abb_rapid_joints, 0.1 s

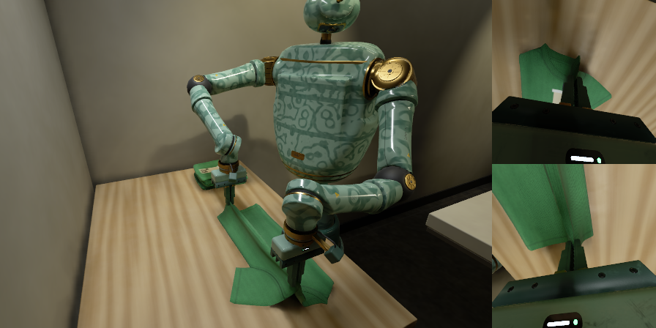R joints 87 21 -118 98 -122 71 -11, 406 -85 69, 0 0 -100, 96 -29 0, 3. L joints 38 24 -25 78 78 -126 -45, 514 287 75, 2 0 -100, 96 -28 2, 4. Torso joints 394. Base. Camera 898 546 560, -61 -68 -40, -74 67 0
T_ROB_R: MoveAbsJ [87.5,20.6,-118.5,98.1,-121.9,71.3,-10.6], vmax, fine, tool0;
T_ROB_R: g_MoveTo 3.3;
T_ROB_L: MoveAbsJ [38.4,24.2,-24.9,78.5,77.8,-125.6,-44.7], vmax, fine, tool0;
T_ROB_L: g_MoveTo 3.8;
Set_torso [394.0];
Set_base [0.0,0.0,0.0];

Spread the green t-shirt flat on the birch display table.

T_ROB_R: MoveAbsJ [88.8,20.8,-118.2,101.6,-122.4,72.7,-8.3], vmax, fine, tool0;
T_ROB_R: g_MoveTo 0.0;
T_ROB_L: MoveAbsJ [36.8,26.5,-24.1,84.2,83.4,-131.2,-39.4], vmax, fine, tool0;
T_ROB_L: g_MoveTo 0.0;
